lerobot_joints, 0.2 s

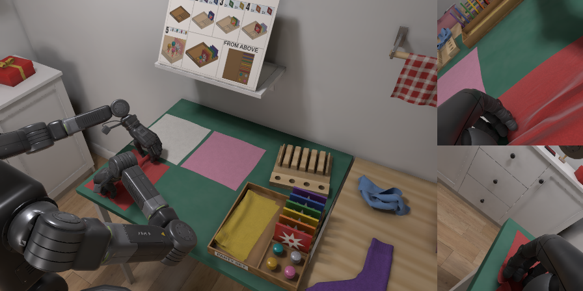R joints 46 21 -64 108 62 -69 -20, 343 58 14, 0 3 -100, -1 100 3, 24, tips 16 31 122, 21 67 124, 4 72 124, -13 70 121, -28 72 109. L joints 62 18 -54 59 86 -74 -63, 560 57 16, 0 -3 -100, 0 100 -3, 31, tips 15 -25 124, 21 -71 125, 4 -72 125, -12 -70 122, -27 -72 110. Torso joints 262. Base. Camera -120 -715 956, 63 40 -67, 52 -86 -3
{"right_j1.pos": 46.3, "right_j2.pos": 21.2, "right_j3.pos": -63.7, "right_j4.pos": 108.4, "right_j5.pos": 62.0, "right_j6.pos": -69.4, "right_j7.pos": -20.3, "right_grip.pos": 25, "right_thumb_x.pos": 15.6, "right_thumb_y.pos": 30.7, "right_thumb_z.pos": 122.3, "right_index_x.pos": 20.9, "right_index_y.pos": 67.5, "right_index_z.pos": 123.9, "right_middle_x.pos": 4.2, "right_middle_y.pos": 71.9, "right_middle_z.pos": 124.4, "right_ring_x.pos": -12.7, "right_ring_y.pos": 70.0, "right_ring_z.pos": 121.2, "right_little_x.pos": -27.9, "right_little_y.pos": 72.2, "right_little_z.pos": 109.3, "left_j1.pos": 62.2, "left_j2.pos": 17.6, "left_j3.pos": -54.3, "left_j4.pos": 58.9, "left_j5.pos": 85.7, "left_j6.pos": -74.3, "left_j7.pos": -63.2, "left_grip.pos": 33, "left_thumb_x.pos": 15.5, "left_thumb_y.pos": -24.8, "left_thumb_z.pos": 124.1, "left_index_x.pos": 20.8, "left_index_y.pos": -70.9, "left_index_z.pos": 125.2, "left_middle_x.pos": 4.0, "left_middle_y.pos": -71.6, "left_middle_z.pos": 125.0, "left_ring_x.pos": -12.4, "left_ring_y.pos": -69.7, "left_ring_z.pos": 121.8, "left_little_x.pos": -27.5, "left_little_y.pos": -72.3, "left_little_z.pos": 109.5, "t1.pos": 262.2, "forward.pos": 0.0, "left.pos": 0.0, "turn_left.pos": 0.0}

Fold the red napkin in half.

{"right_j1.pos": 45.8, "right_j2.pos": 21.5, "right_j3.pos": -63.4, "right_j4.pos": 108.4, "right_j5.pos": 62.3, "right_j6.pos": -68.7, "right_j7.pos": -20.9, "right_grip.pos": 6, "right_thumb_x.pos": 16.6, "right_thumb_y.pos": 43.9, "right_thumb_z.pos": 118.3, "right_index_x.pos": 20.9, "right_index_y.pos": 60.1, "right_index_z.pos": 122.5, "right_middle_x.pos": 4.2, "right_middle_y.pos": 65.8, "right_middle_z.pos": 123.4, "right_ring_x.pos": -12.7, "right_ring_y.pos": 66.5, "right_ring_z.pos": 121.3, "right_little_x.pos": -27.9, "right_little_y.pos": 68.1, "right_little_z.pos": 109.3, "left_j1.pos": 61.9, "left_j2.pos": 17.9, "left_j3.pos": -54.2, "left_j4.pos": 59.4, "left_j5.pos": 85.7, "left_j6.pos": -74.0, "left_j7.pos": -63.4, "left_grip.pos": 27, "left_thumb_x.pos": 15.3, "left_thumb_y.pos": -26.3, "left_thumb_z.pos": 124.2, "left_index_x.pos": 20.8, "left_index_y.pos": -67.0, "left_index_z.pos": 125.2, "left_middle_x.pos": 4.0, "left_middle_y.pos": -67.7, "left_middle_z.pos": 125.0, "left_ring_x.pos": -12.4, "left_ring_y.pos": -67.1, "left_ring_z.pos": 121.8, "left_little_x.pos": -27.5, "left_little_y.pos": -68.5, "left_little_z.pos": 109.5, "t1.pos": 262.2, "forward.pos": 0.0, "left.pos": -0.1, "turn_left.pos": 0.0}
